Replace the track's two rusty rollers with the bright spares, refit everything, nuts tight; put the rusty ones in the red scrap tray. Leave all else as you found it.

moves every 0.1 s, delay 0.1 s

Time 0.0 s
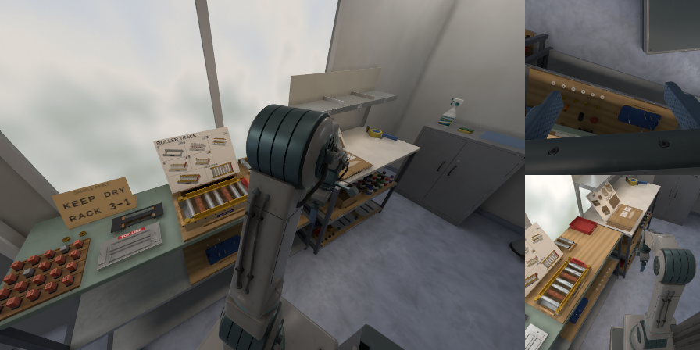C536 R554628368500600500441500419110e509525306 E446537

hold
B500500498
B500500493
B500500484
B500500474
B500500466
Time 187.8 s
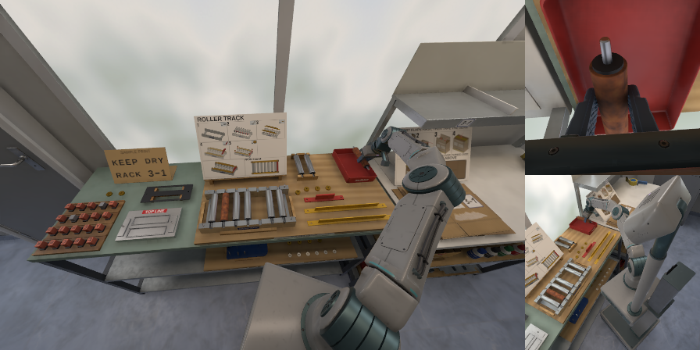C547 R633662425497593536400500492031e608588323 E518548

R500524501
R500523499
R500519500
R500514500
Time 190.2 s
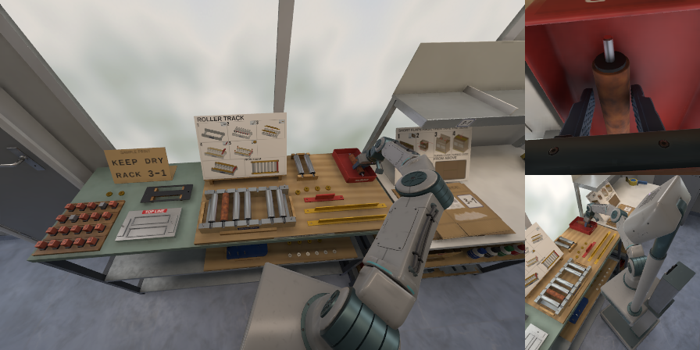C547 R633671425497593536400500492039e608592324 E518548

R480462499498500500500
R459470499496500500500
R440486498494500500500
R430497497492500499500
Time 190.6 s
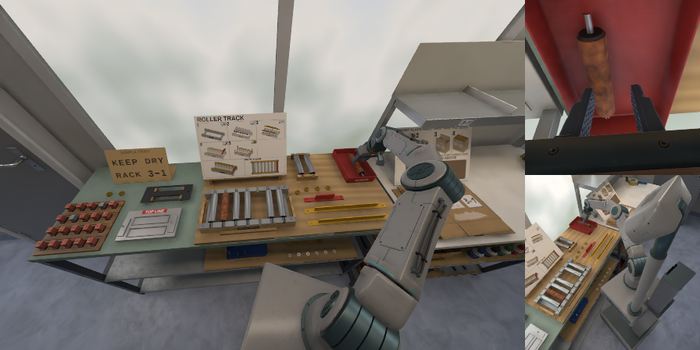C547 R622659425497594533400500492039e602579324 E518548

R430499496489500499500
R430500496486499499500e465493519
R431501496485500499500
R433501496486500499500
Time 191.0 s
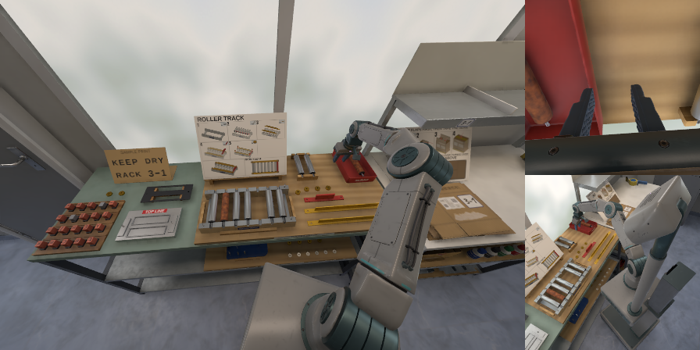C547 R594658424499598518400500492039e588574331 E518548

R438501496488500499500
R449502497491500500500
R462505498493500500500
R476508499
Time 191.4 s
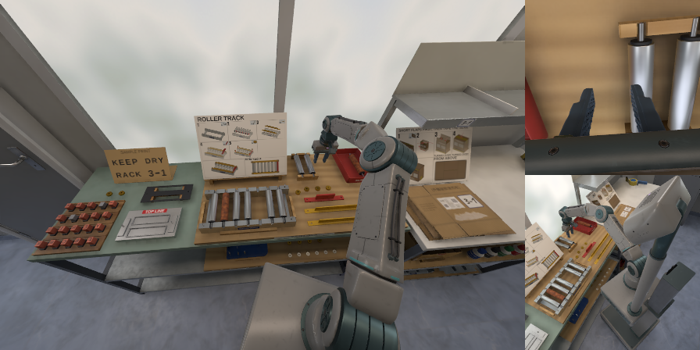C547 R571659422500600503400500493039e576576337 E518548

R486510499498500500500
R494507499
hold
hold
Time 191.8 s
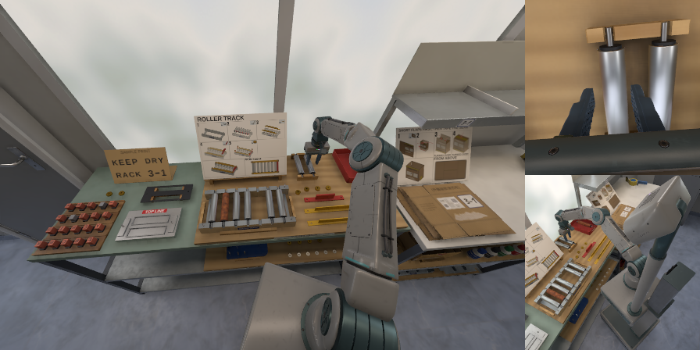C547 R566662422500600500400500493039e574577338 E518548

hold
R500506501
R500514501
R500520501
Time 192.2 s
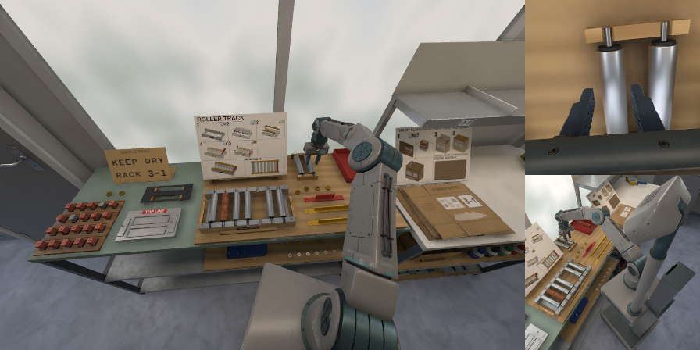C547 R566665422500600500400500492039e573578339 E518548

R500520500
R500516500
R500512500
R500507500
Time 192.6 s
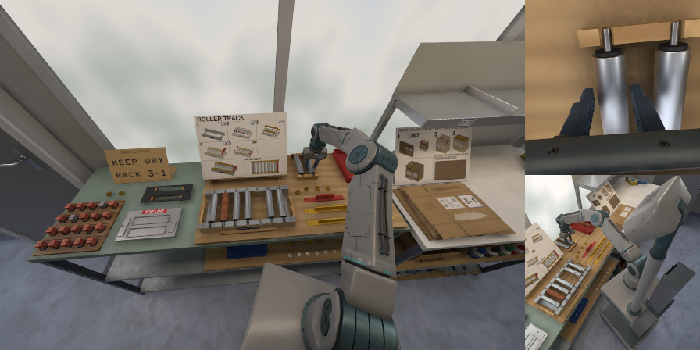C547 R566671422500600500400500492039e573582340 E518548

hold
hold
R501500499500500500461
hold
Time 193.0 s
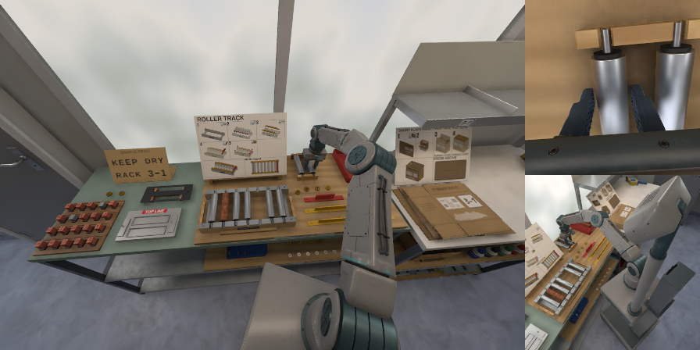C547 R565672422500600500400500492036e573582341 E518548

hold
R500500500
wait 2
R500494500
R500488500
R500478500
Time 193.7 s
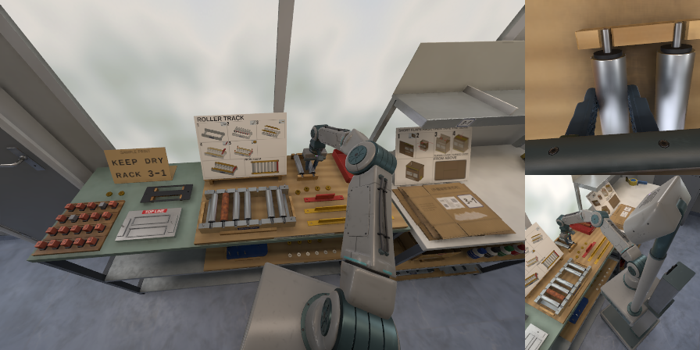C547 R566672422500600500400500492031e573582340 E518548

R499471498e503486494
R496461490
R490457477
R482467459
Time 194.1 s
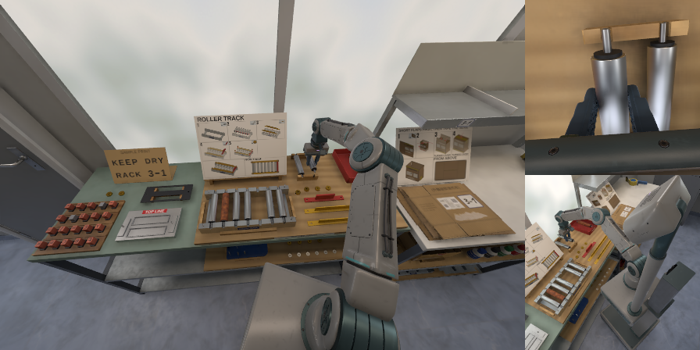C547 R565659420500600500400500492031e574571335 E518548

R475484445
R471496438
R469498438
R465499440e491465470
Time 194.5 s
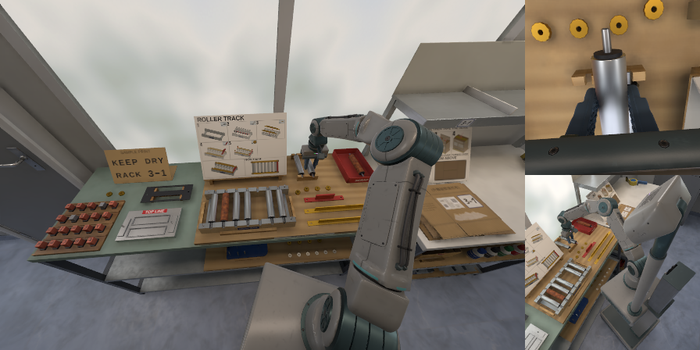C547 R556653402500600501400500492031e574555325 E518548

R461499443
R455500449
R448499454
R443499460
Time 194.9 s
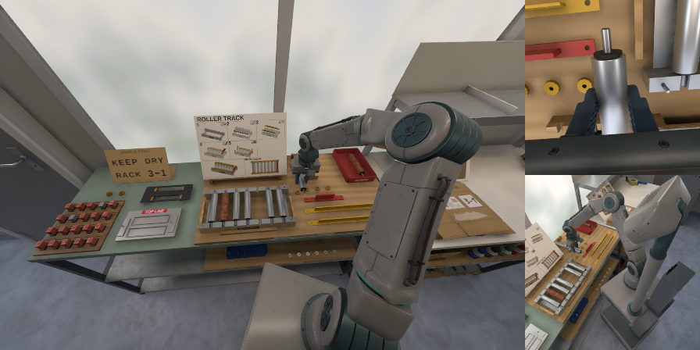C547 R538653377500600500400500492031e566540312 E518548

R441499465
R439499469
R439500470e471496500
R444502473
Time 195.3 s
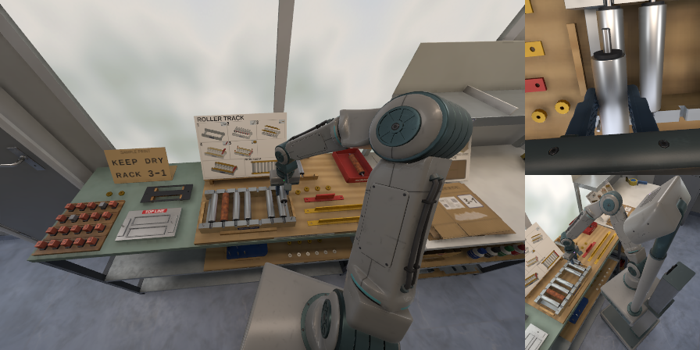C547 R514652363500600500400500492031e553536310 E518548

R453506477
R467512484
R480517490
R491517496
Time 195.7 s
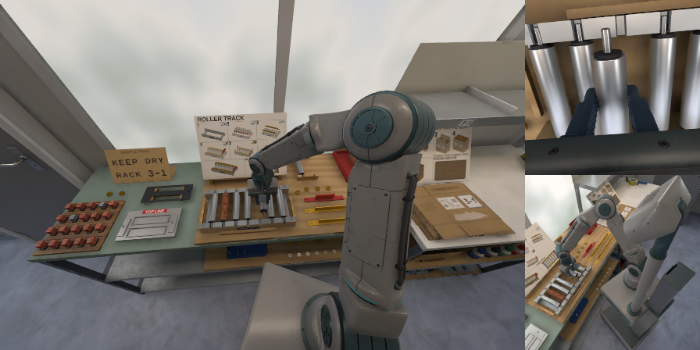C547 R498655355500600500400500492031e546537312 E518548

R497513498
R500507500
hold
R500500500
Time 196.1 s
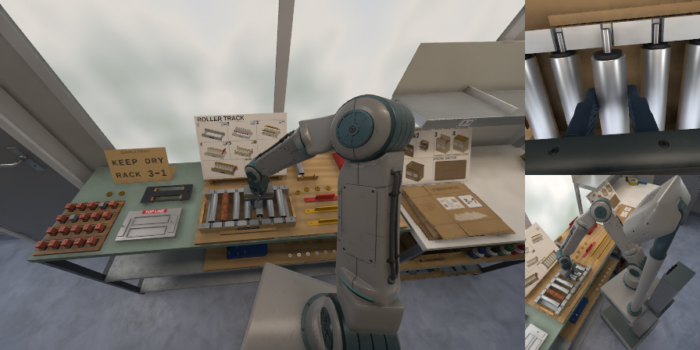C547 R496661354500600500400500492031e543539315 E518548

hold
hold
R500500500
R500502500
R500504501
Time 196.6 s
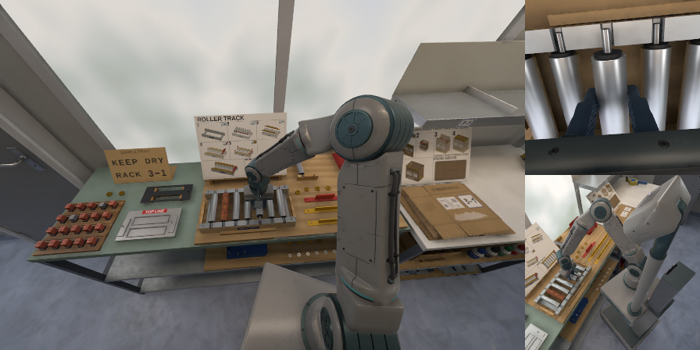C547 R496661354500600500400500492031e543539315 E518548

R500505501
R500505500
R500505499
R500505499
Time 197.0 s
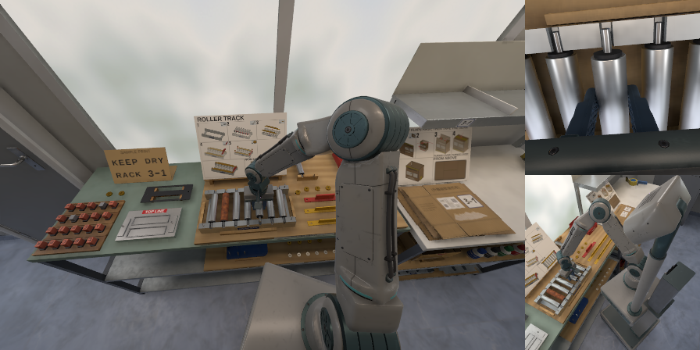C547 R496663354500600500400500492031e542541317 E518548

R500505500
R500505500
R500505500
R500505500
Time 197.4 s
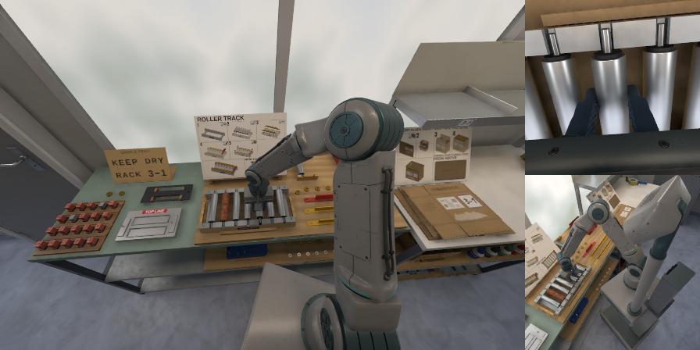C547 R496666354500600500400500492031e542541318 E518548

R501505500
R501504500
R500504500
R500503500
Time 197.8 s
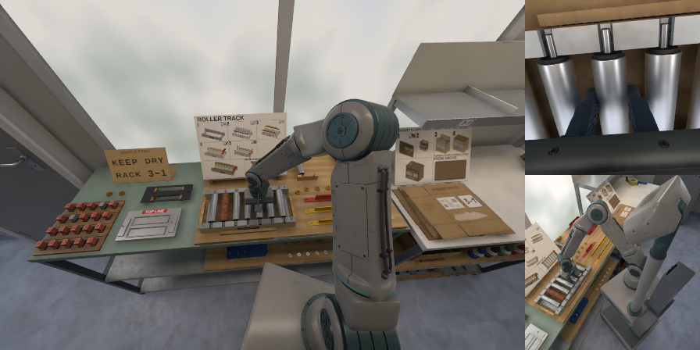C547 R496668354500600500400500492031e541543319 E518548

hold
hold
R500501500500500500510
R500501500500500500508
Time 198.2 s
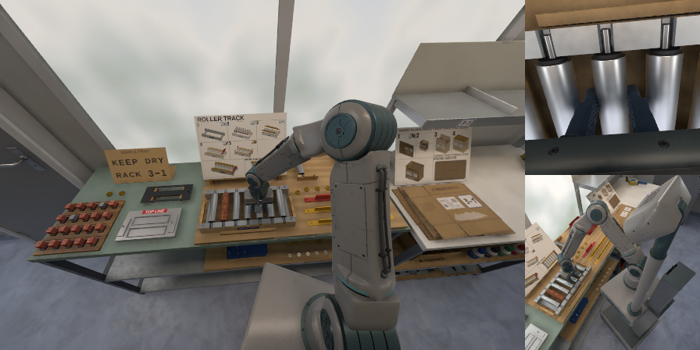C547 R496668354500600500400500492031e541543319 E518548

hold
hold
R500498500
R500491500
R498482500
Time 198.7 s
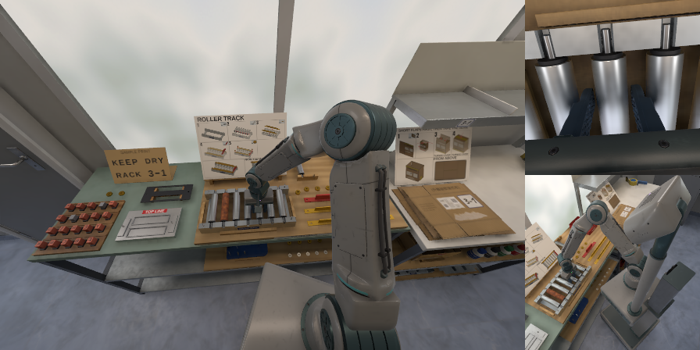C547 R496669354500600500400500492039e541543319 E518548

R490474498
R477472497501500500500
R459480497503500500500e482496493
R446490496506500500500e470502498
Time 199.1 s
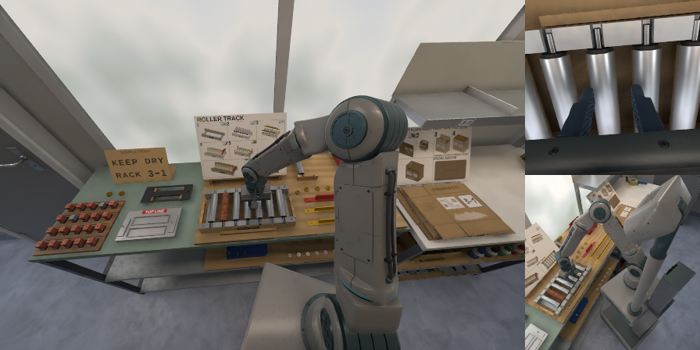C547 R490658353500600501400500492039e538539314 E518548

R442498496509500501500
R446499496512500501500
R457500497511500501500
R467500498509500501500
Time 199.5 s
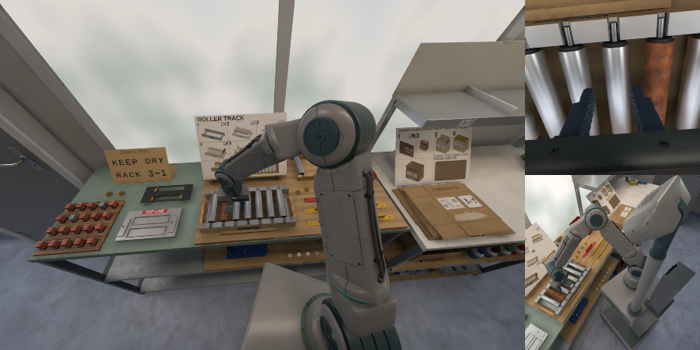C547 R470657352499599512400500492039e527540313 E518548

R477502500505500501500
R484503499503500500500
R492502499
hold
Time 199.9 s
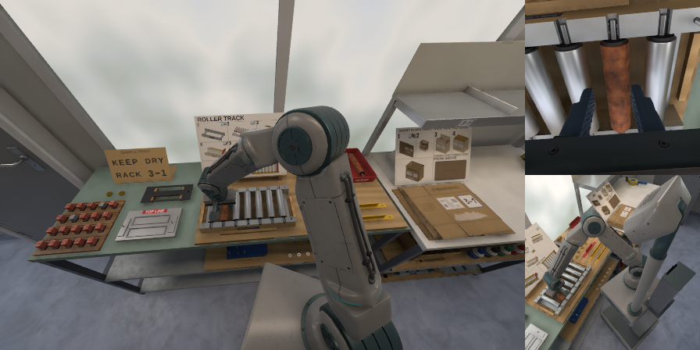C547 R459658352499598520400500492039e518541310 E518548

hold
hold
hold
R500507500
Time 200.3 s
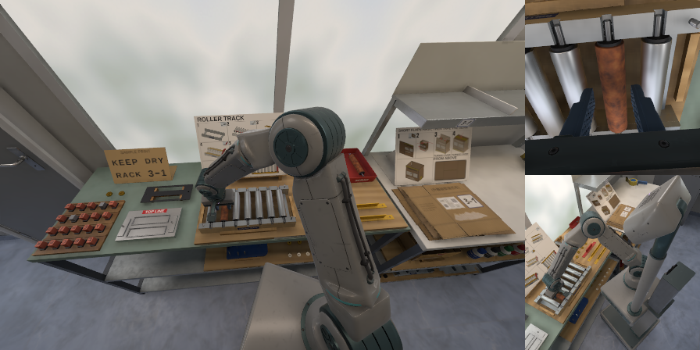C547 R458658351499598521400500492039e517541310 E518548

R500514500
R500520500
R500520500
R500517499
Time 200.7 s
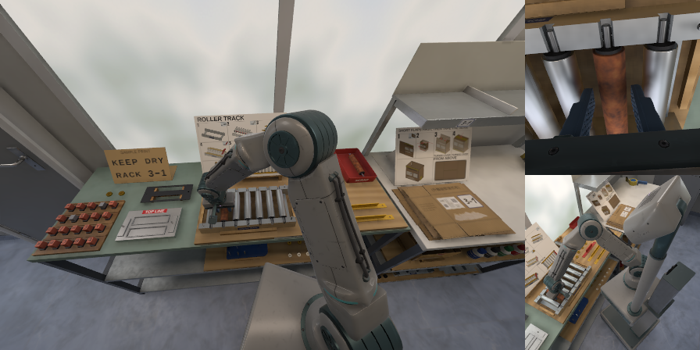C547 R458664351499598521400500492039e515543312 E518548

R500512500
R500507500
hold
hold
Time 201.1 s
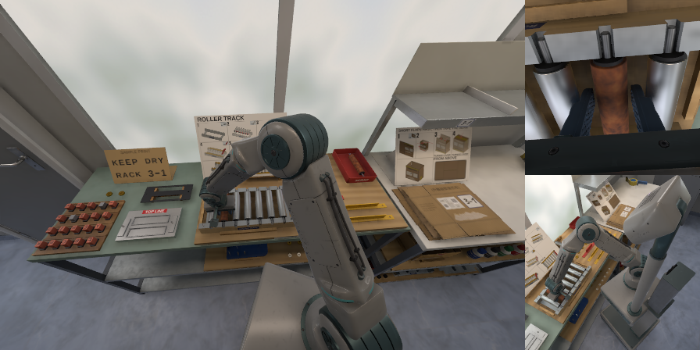C547 R458668351499598521400500492039e512546313 E518548

R500499500500500500461
hold
hold
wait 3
R501494500
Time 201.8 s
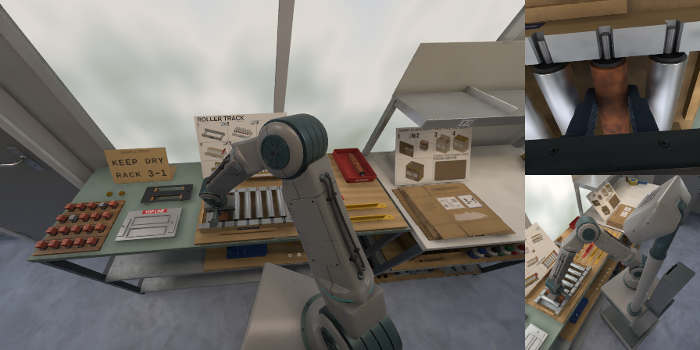C547 R458668351499598521400500492031e512546313 E518548

R501488500
R501478500
R503472501
R516468505
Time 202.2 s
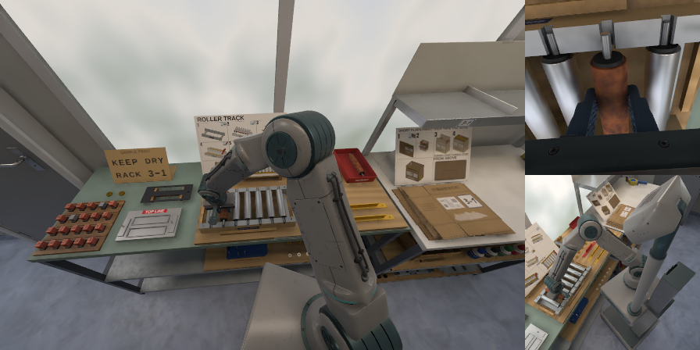C547 R459661351499598521400500492031e516542311 E518548

R533469511e534481491
R551479516
R561491519
R565499520
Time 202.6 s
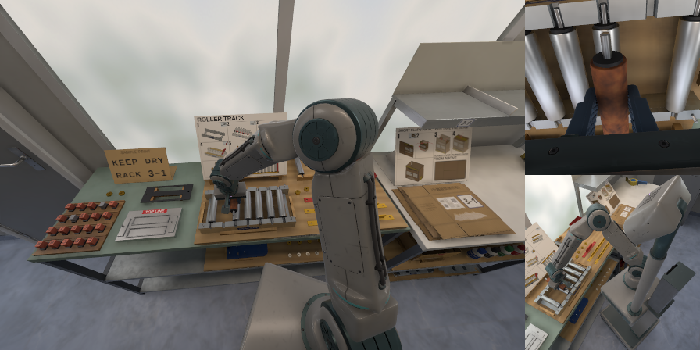C547 R476652357499598521400500492031e530535308 E518548

R566500521500500500500
R566500521
R566500521
R565499521
